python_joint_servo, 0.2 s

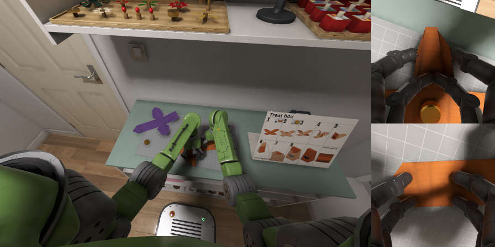R joints -14 3 37 59 137 124 46, 521 -85 821, 0 0 -100, -26 96 0, 49, tips 19 -33 147, 18 32 146, -18 33 146, -18 -33 146. L joints -21 -10 66 37 64 -137 1, 409 18 836, -31 -8 -95, -26 96 0, 40, tips 18 29 146, 18 -26 146, -18 -6 146, -18 6 146. Torso joints 742. Base. Camera 105 11 1579, 58 9 -81, 15 -99 0
right.servo_j([-0.251, 0.057, 0.651, 1.036, 2.388, 2.163, 0.800])
right.gripper.move(0.049)
right.move_thumb(0.019, -0.033, 0.147)
right.move_index(0.018, 0.032, 0.146)
right.move_middle(-0.018, 0.033, 0.146)
right.move_ring(-0.018, -0.033, 0.146)
left.servo_j([-0.372, -0.173, 1.145, 0.642, 1.111, -2.400, 0.014])
left.gripper.move(0.040)
left.move_thumb(0.018, 0.029, 0.146)
left.move_index(0.018, -0.026, 0.146)
left.move_middle(-0.018, -0.006, 0.146)
left.move_ring(-0.018, 0.006, 0.146)
torso.move(0.742)
base.move(0.000, 0.000, 0.000)

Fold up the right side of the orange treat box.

right.servo_j([-0.250, 0.056, 0.646, 1.036, 2.393, 2.156, 0.805])
right.gripper.move(0.051)
right.move_index(0.018, 0.034, 0.147)
right.move_middle(-0.018, 0.034, 0.146)
right.move_ring(-0.018, -0.035, 0.147)
left.servo_j([-0.394, -0.242, 1.162, 0.734, 1.047, -2.358, 0.002])
left.gripper.move(0.014)
left.move_thumb(0.018, 0.020, 0.144)
left.move_index(0.018, -0.009, 0.141)
left.move_middle(-0.018, 0.010, 0.138)
left.move_ring(-0.018, -0.010, 0.138)
